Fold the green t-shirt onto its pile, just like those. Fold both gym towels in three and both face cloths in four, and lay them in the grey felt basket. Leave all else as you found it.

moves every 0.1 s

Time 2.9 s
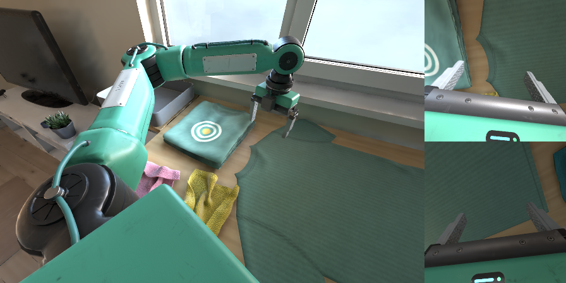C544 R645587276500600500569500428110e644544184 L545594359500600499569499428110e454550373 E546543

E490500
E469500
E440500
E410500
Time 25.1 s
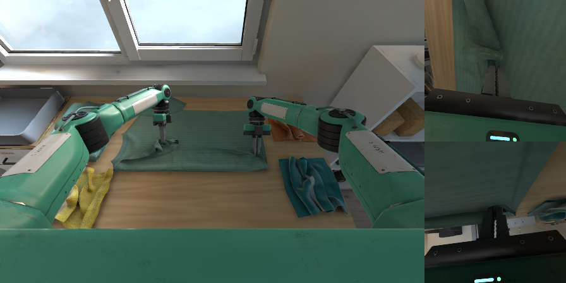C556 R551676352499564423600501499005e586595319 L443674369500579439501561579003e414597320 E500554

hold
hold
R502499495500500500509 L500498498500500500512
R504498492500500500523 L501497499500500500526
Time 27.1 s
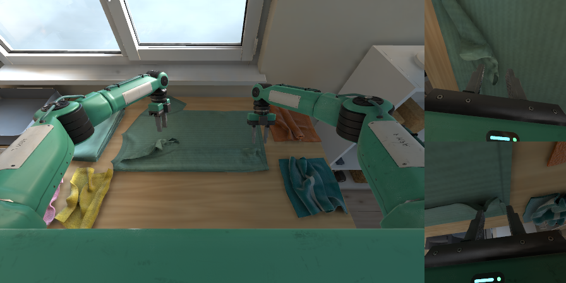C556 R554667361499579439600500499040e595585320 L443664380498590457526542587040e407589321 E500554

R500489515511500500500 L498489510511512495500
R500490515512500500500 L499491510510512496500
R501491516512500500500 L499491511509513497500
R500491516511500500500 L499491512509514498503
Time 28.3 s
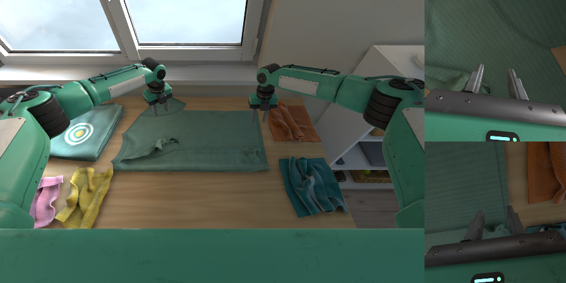C556 R555657384500599486600500499040e605572319 L441655396491600499578508562043e396580320 E500554

R501494519511500500500 L499494514509515500500
R501495519512500500500 L499494514509515499500
R501495519512500500500 L499495514509514500500
R500495519512500500500e498497501 L499496514508514500500
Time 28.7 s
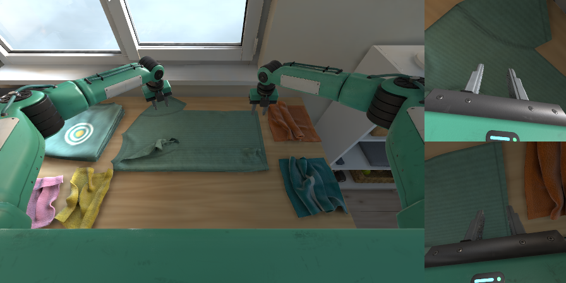C556 R555655395500600505600500499040e606571319 L441653404493598516591500541043e394579319 E500554

R500497519511500500500e497497501 L499497513507514499500
R501497517510500500500 L499497512507512499500
R501498515509500500500 L500498511507510500500
R500497513507500500500 L500497509506509500500
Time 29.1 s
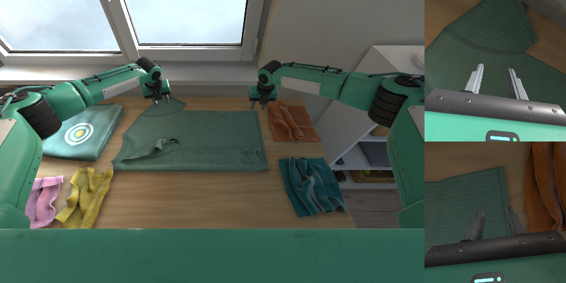C556 R555654402501598518600500499040e606570319 L441652409497597525597496525043e392579318 E500554

R500499509506500500500 L499498507504507500500
R500499507505500500500 L499499505503506500500
R501499504503500500500 L500499503503504500500
R500498502 L500499501502502500500
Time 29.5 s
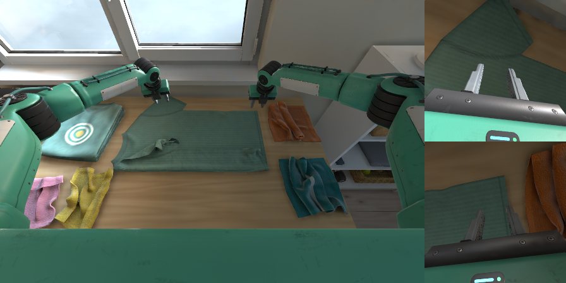C556 R556654406501597525600500499040e606570319 L440652412500595531599495516043e392579318 E500554

R500499500501500500500
hold
hold
hold
L500498493499500500500
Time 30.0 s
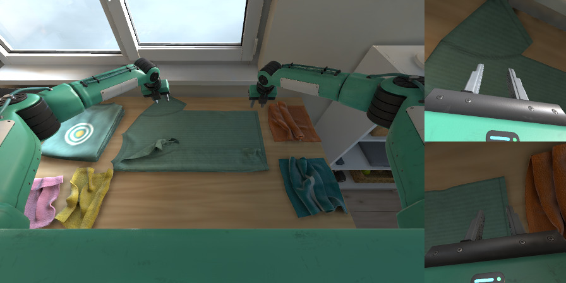C556 R555654406501597526600500499040e606570319 L440652412500595531599495515043e391580318 E500554

L501499486497501500500
L501500475495502500500e492497496
L500500465493503500500
L500501459491503501500
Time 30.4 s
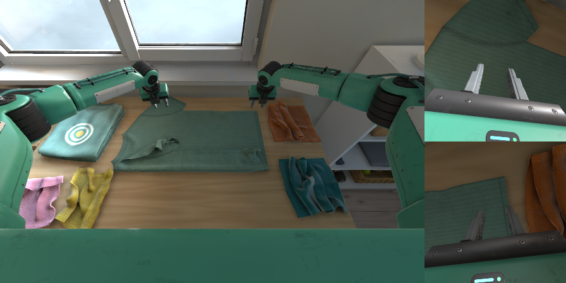C556 R555655406501597526600500499040e606570319 L441652402501597524599496513043e386578315 E500554

L500503455490503501500
L501504456490504501500
L501505456490504500500e489499493
L501509457492504500500
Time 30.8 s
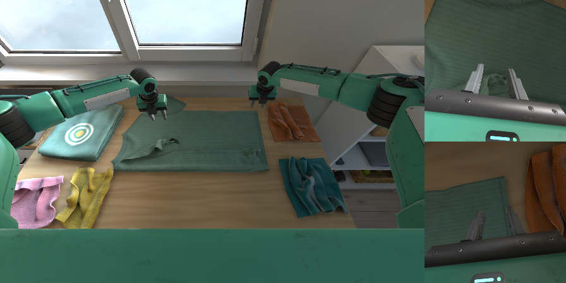C556 R555655406501597526600500499040e606571319 L441654386500599512600499508043e379578310 E500554

L501513458494505500500
L501517461494505500500
L500518466495504501500
L501513476497503501500
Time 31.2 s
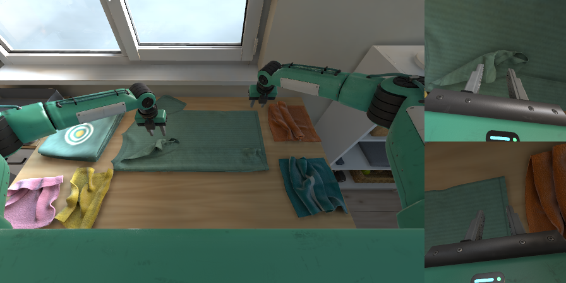C556 R555654406501597526600500499040e606570319 L441660368501600502600499501043e374581305 E500554

L500508485498502500500
L500503493
hold
L501499499
hold
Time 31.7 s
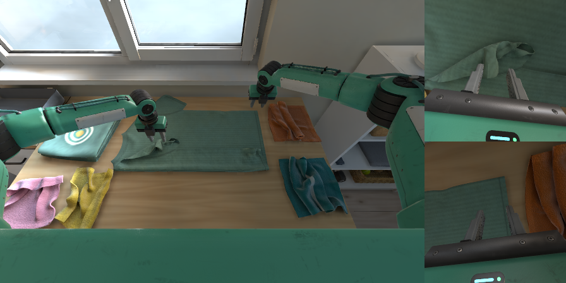C556 R555654406501597526600500499040e606570319 L441664363500600500600500499043e373582304 E500554

hold
hold
L498511491
L495524484e498508495
L496530487
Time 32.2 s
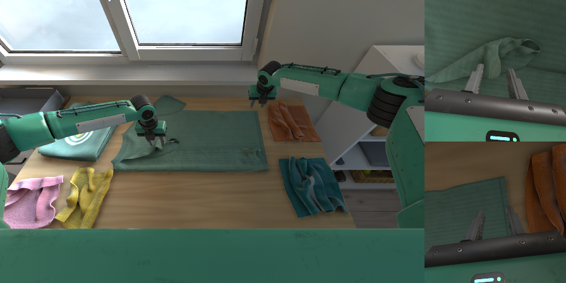C556 R555654406501597526600500499040e606570319 L440669359500600500600500499043e372584303 E500554

L499529494
L501518497
L500505499
L500499499
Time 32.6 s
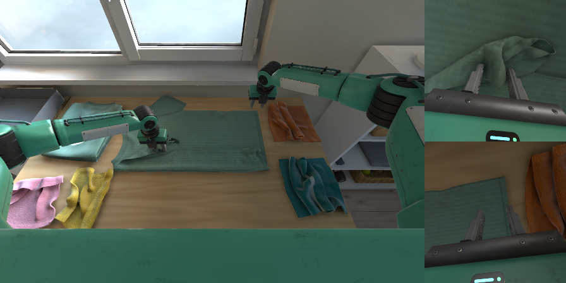C556 R555654406501597526600500499040e606570319 L440678358500600500600500499043e373588302 E500554

L500499499500500500486
hold
hold
hold
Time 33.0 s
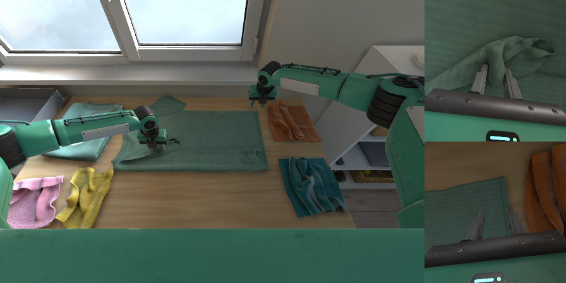C556 R556654406501597526600500499040e606570319 L440678358500600500600500499029e373588302 E500554

hold
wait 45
L500499499500500500490
L500499499500500500490
L501499499500500500491
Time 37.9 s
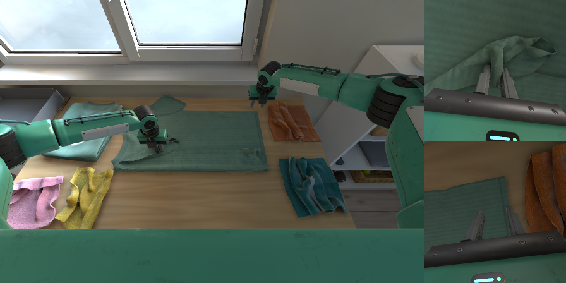C556 R555654406501597526600500499040e606570319 L439678358500600500600500499019e373588302 E500554

L501499499500500500491
hold
L500499499501500500503
L500499499501500500495
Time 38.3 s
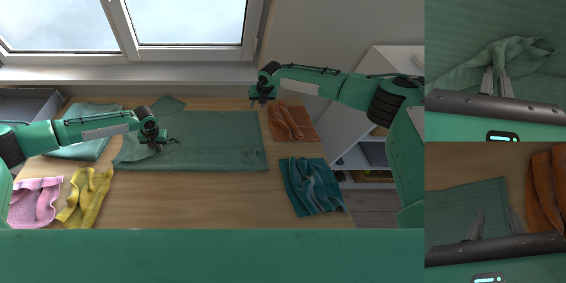C556 R555654406501597526600500499040e606570319 L440678358500600500600500499009e373588302 E500554

L500499499500500500495
L500499499500500500495
hold
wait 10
L501499500
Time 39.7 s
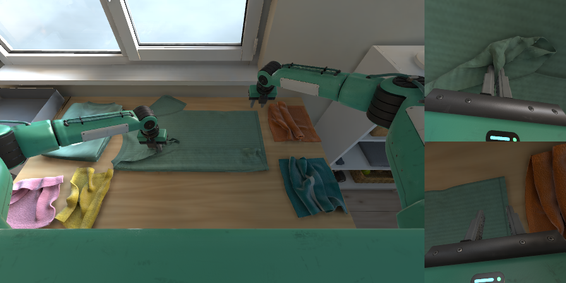C556 R555654406501597526600500499040e606570319 L440678358500600500600500499005e373588302 E500554

hold
hold
hold
L500496500498500500500
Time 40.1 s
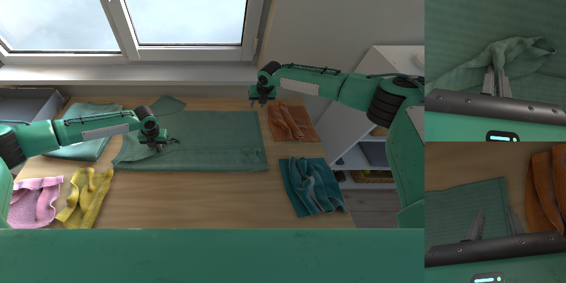C556 R555654406501597526600500499040e606570319 L440678358500600500600500499005e373588302 E500554

L499492502496500500500
L497487508494500500500
L494483512491500501500
L492482517489500501500
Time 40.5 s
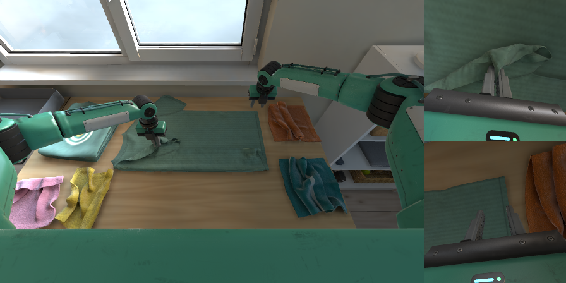C556 R555654406501597526600500499040e606570319 L438672363500599488600500499005e376586305 E500554

L491483522489500500500
L490489526488500500500
L490495527488501501500
L490503526489501501500
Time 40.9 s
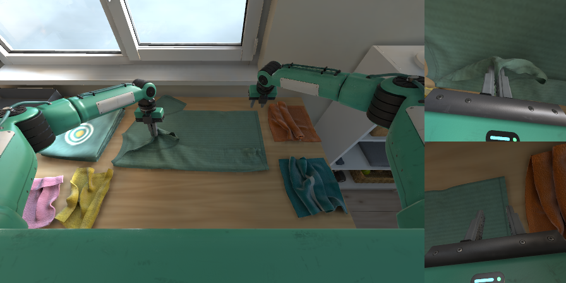C556 R555654406501597526600500499040e606570319 L433668374500595470600500498005e387585313 E500554

L490509524489500501500
L492514519489500501500
L494515514491500500500
L496512508494500501500
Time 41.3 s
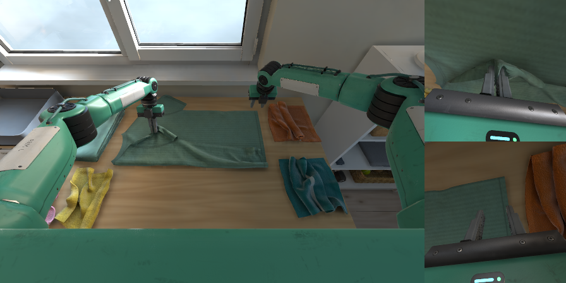C556 R555654406501597526600500499040e606570319 L430674383500589455600499499005e409590321 E500554

L498507503496500501500
hold
hold
hold
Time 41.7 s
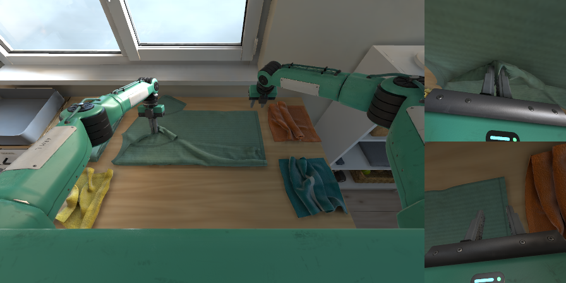C556 R555654406501597526600500499040e606570319 L430676384499588453600500498005e418592323 E500554

hold
hold
hold
L500498496
hold
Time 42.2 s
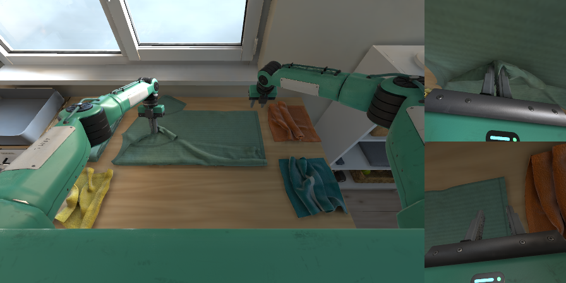C556 R555654406501597526600500499040e606570319 L430676383499588453600500499005e417592323 E500554

hold
hold
L500498497
hold
L499497496
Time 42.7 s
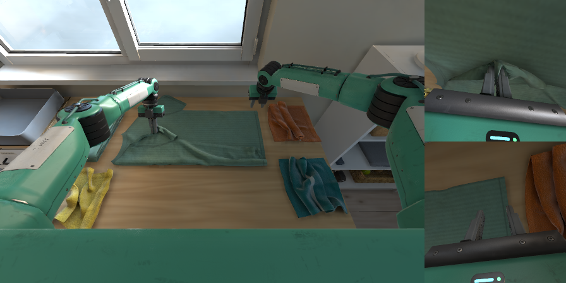C556 R555654406501597526600500499040e606570319 L430676383499588453600500498005e417592323 E500554

L500495495
L500490493
L500484490
L499481486e474489496
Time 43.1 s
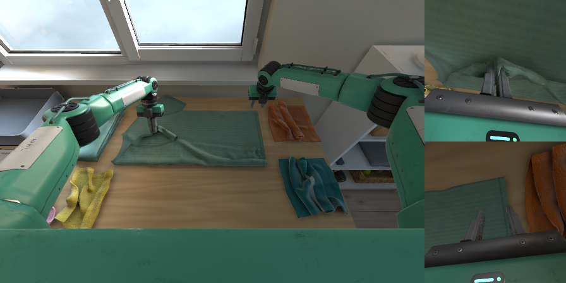C556 R555654406501597526600500499040e606570319 L430672381499588453600500498005e408590321 E500554

L499480482e472488494
L500481480e474490492
L500482478
L500485476
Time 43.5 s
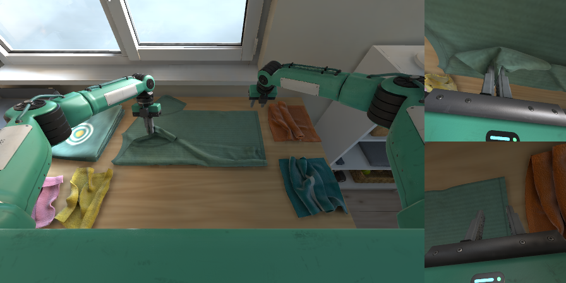C556 R555654406501597526600500499040e606570319 L430664373499588453600500498005e394584317 E500554

L500487475
L500490474
L500493473
L501497474498500500500
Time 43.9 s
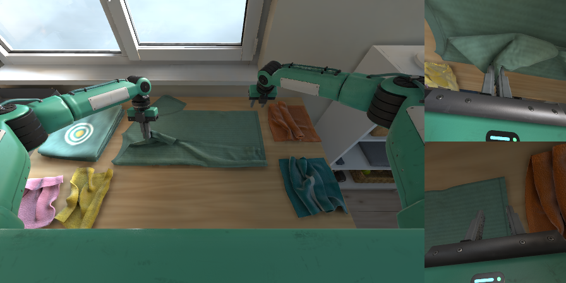C556 R555654406501597526600500499040e606570319 L430660361499588453600500499005e383583312 E500554

L501501477
L501503483498500500500
L501502489498500500500
L500501493
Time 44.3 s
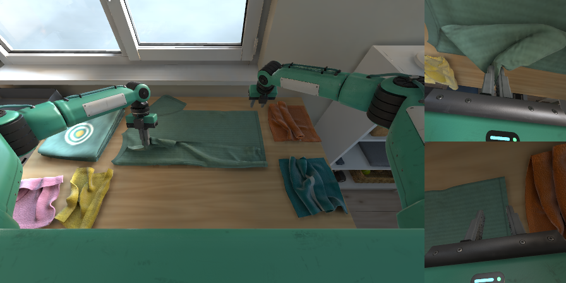C556 R555654406501597526600500499040e606570319 L430661354499587450600500499005e379584309 E500554

hold
hold
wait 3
L501499500
hold
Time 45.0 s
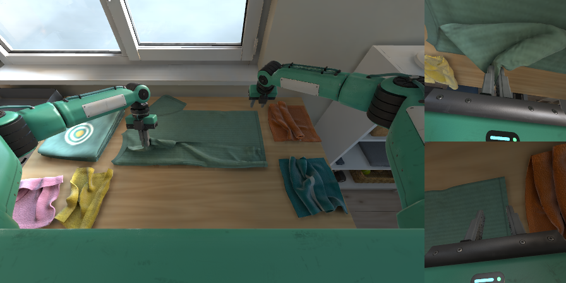C556 R555654406501597526600500499040e606570319 L430661354499587450600500499005e379584308 E500554

L500499500
hold
hold
hold
L500496497501500500500
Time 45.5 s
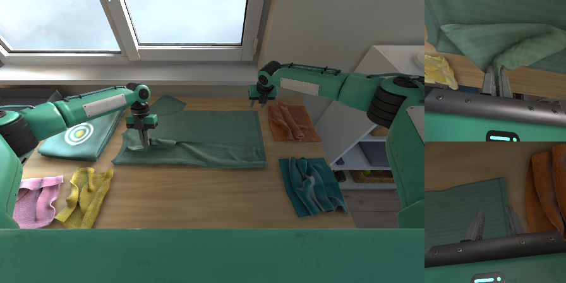C556 R555654406501597526600500499040e606570319 L430661354499587450600500498005e379584308 E500554

L500492495502500500500e496494499
L501487490504500500500e490491495
L501483486505500500500e485491490
L500481483506500500500e482490487
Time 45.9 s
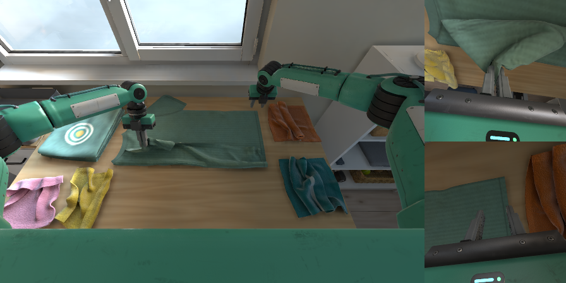C556 R555654406501597526600500499040e606570319 L430655349499590456600500498005e374580305 E500554

L500481481507500500500
L501484480506500500500
L501486479506500500500
L501487477506500500500
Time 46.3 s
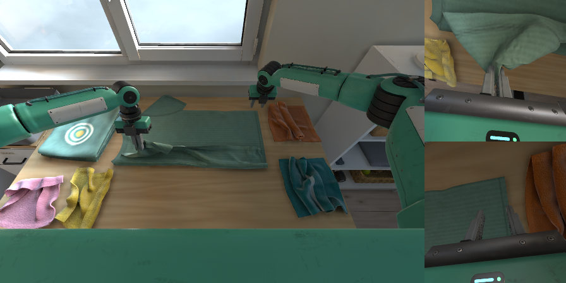C556 R555654406501597526600500499040e606570319 L430649340499594466600500498005e365576298 E500554

L501488476505500499500
L501491476505500500500
L501493478505500500500
L501495483503500500500
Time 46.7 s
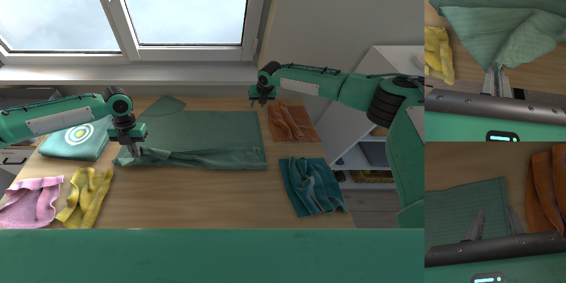C556 R556654406501597526600500499040e606570319 L431645332500596473600500499005e358574291 E500554

L500497489501500500500
hold
L501499498
hold
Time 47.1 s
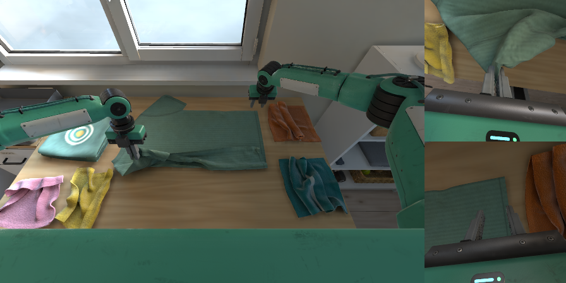C556 R555654406501597526600500499040e606570319 L431645329500596474600500499005e357574289 E500554

hold
L500499499
hold
hold
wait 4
